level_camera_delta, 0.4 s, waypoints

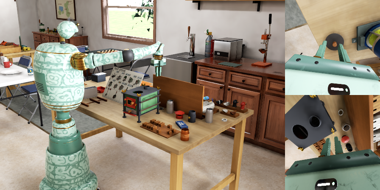R 119 552 2210, 0 100 1, 84 0 54, 14. L -792 776 2917, -1 100 1, 27 1 -96, 38. Base. Camera 872, 0 31 95, 100 0 0

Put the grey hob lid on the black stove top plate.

R501501500 L459517483500501500500 B500500500
